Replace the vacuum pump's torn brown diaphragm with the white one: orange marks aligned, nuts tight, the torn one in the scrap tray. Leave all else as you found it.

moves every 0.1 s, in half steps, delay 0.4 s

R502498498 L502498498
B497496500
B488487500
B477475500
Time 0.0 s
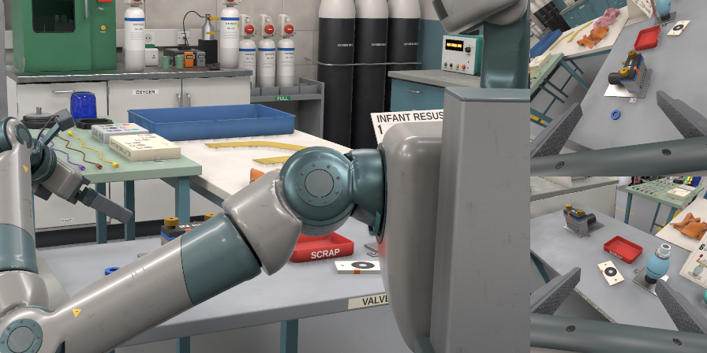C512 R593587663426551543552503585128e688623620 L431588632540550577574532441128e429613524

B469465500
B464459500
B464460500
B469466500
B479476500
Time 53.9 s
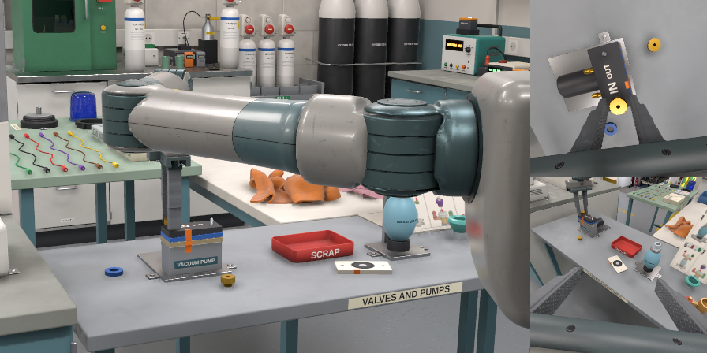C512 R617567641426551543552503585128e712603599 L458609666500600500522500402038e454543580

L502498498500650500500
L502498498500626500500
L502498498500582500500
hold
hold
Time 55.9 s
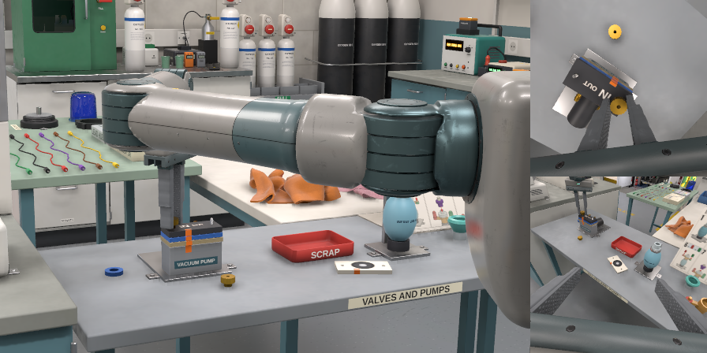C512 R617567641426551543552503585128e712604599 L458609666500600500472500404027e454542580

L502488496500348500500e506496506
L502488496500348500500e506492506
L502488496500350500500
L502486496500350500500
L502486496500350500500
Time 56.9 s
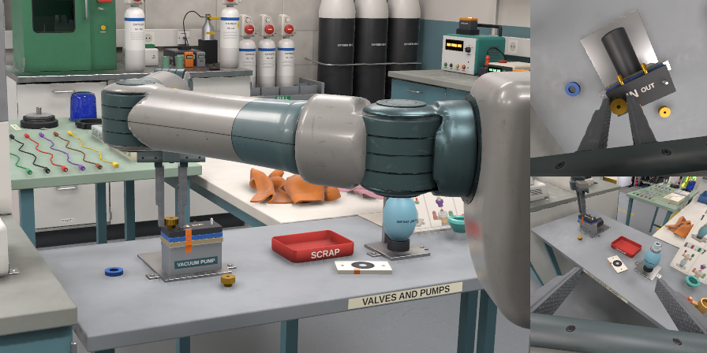C512 R617567641426551543552503585128e712603599 L458609666500600500597500523027e454542580

L504486496500348500500e504494506
L504486496500350500500e504494506
L504486496500350500500e504498506
L504486496500350500500e504500508
L504486496500350500500e504500508
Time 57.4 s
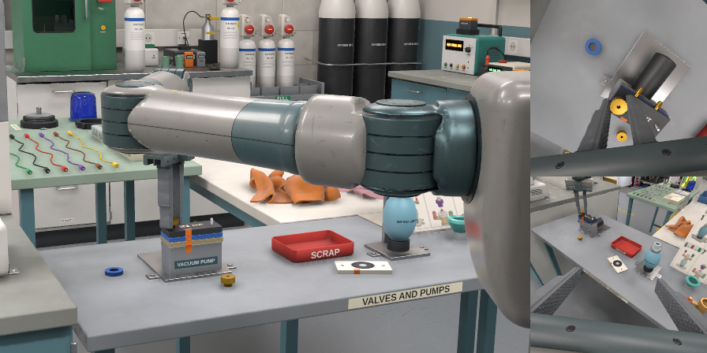C512 R617567641426551543552503585128e712603599 L457609666500600500528500596027e454543580

L502486498500374500500e504498508
L502486498500418500500e508498508
Le508498508
hold
hold
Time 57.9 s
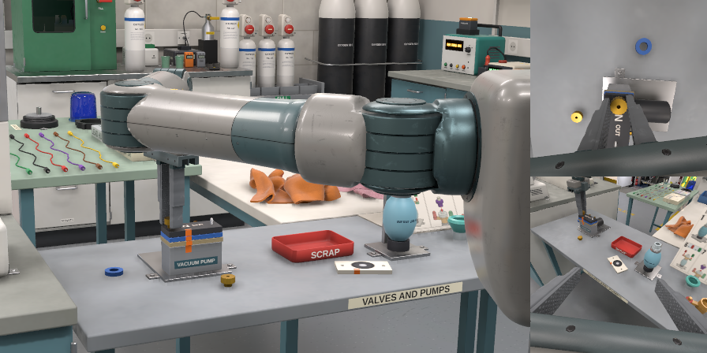C512 R617568641426551543552503585128e712603598 L457609666500600500432500573027e454542580

hold
L502488498500500500511
hold
hold
hold
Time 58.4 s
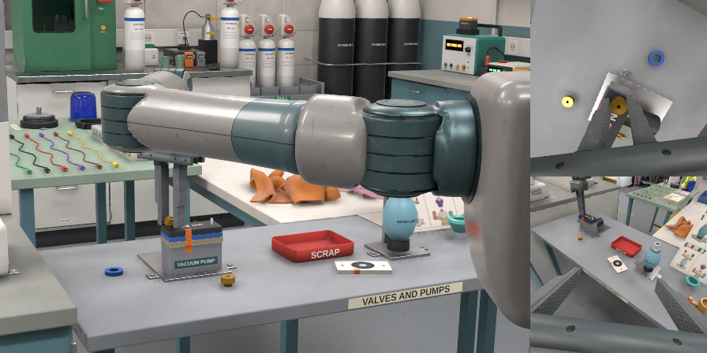C512 R617567641426551543552503585128e712604599 L458609666500600500415500553027e454542580

L502502498500508502500
L502500498500546502500
L502498496500592500500
L502498496500628500500
L502500496500644500500
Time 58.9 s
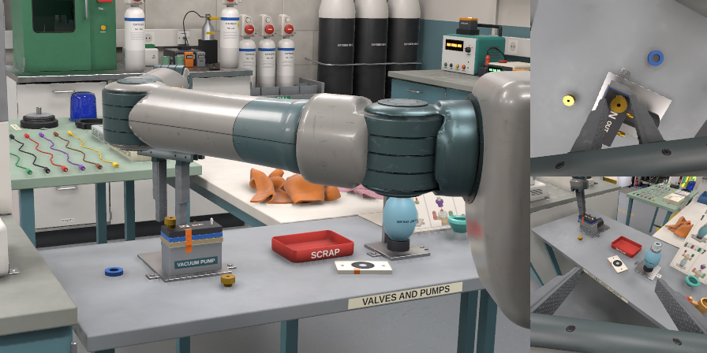C512 R618567641426551543552503585128e712604599 L458608666500600500415500553038e454542580

L502500498500648500500e502500506
L502500498500650500500
L502498498500650500500
L502498498500650500500
L502498498502650500500
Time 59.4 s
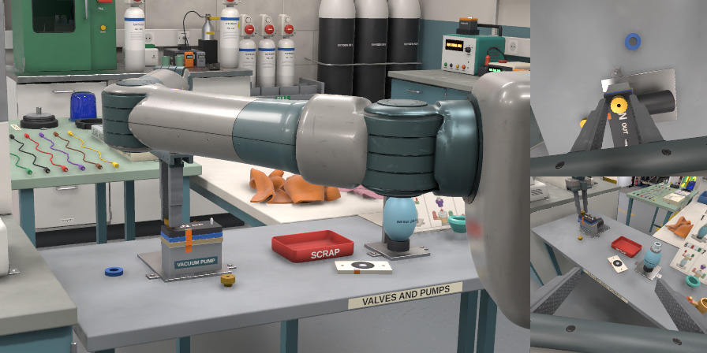C512 R617567641426551543552503585128e712604599 L458608666500600500469500595038e454542580

L502498498502650500500
Re498500502 L502498498502650500500e502496504
L502498498500650502500
L502498498500650502500
L502498498500650500500
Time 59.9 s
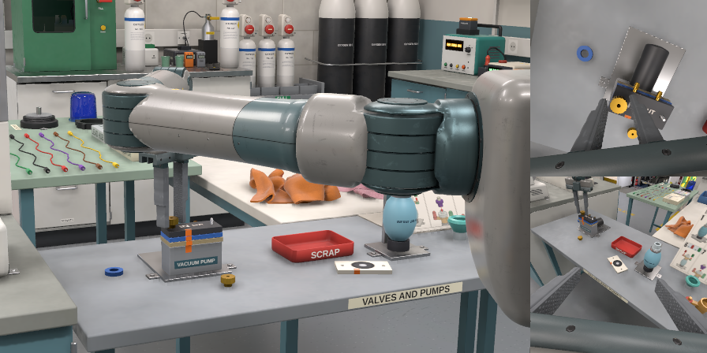C512 R617567641426551543552503585128e712603599 L458609666500600500566500575038e455542581

L502498498500650500500
L502498498500650500500
L502498498500650500500
L502496498500652500500
L502496498500652500500e502498506
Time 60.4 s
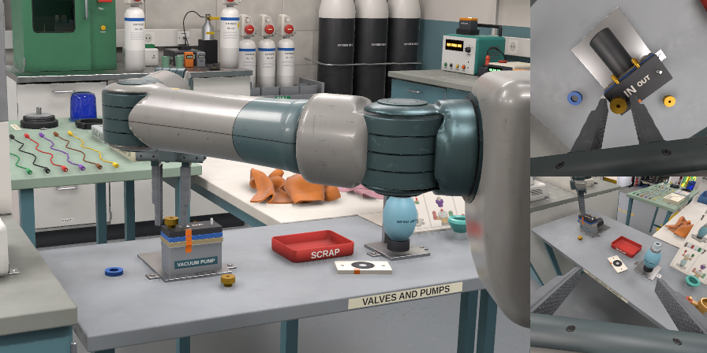C512 R618567641426551543552503585128e712603599 L458609666500600500598500480038e454542580

L502496498500650500500
L502496498500650500500
L502498498500650500500
L502498498500650500500
L502498498500650500500
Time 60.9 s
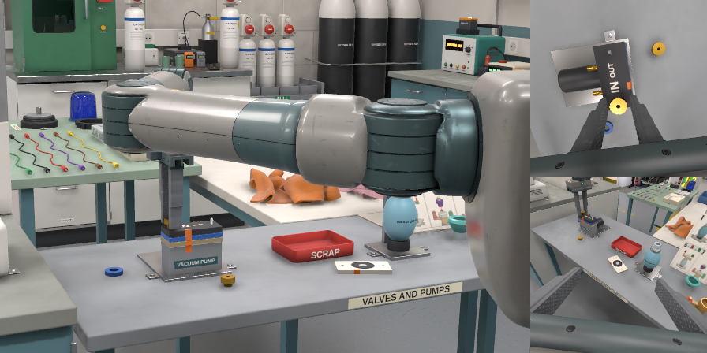C512 R617567641426551543552503585128e712603599 L458609666500600500532500405038e454543580

L502496498500650500500e502496506
L502496498500644500500
L502496498500604502500
L502496498500560502500
hold
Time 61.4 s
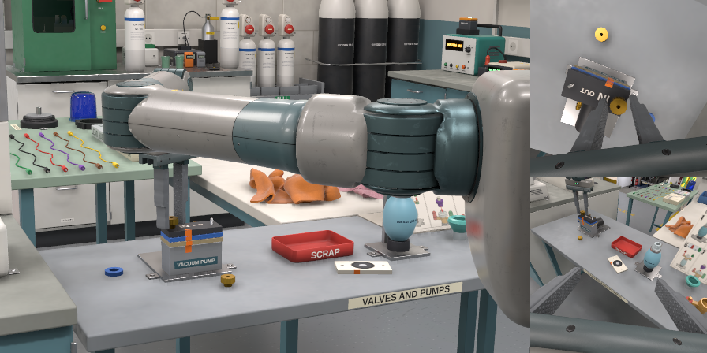C512 R617567641426551543552503585128e712603599 L458609666500600500434500425038e454543580

L502496498500506500462
hold
hold
hold
L502498498500492500500
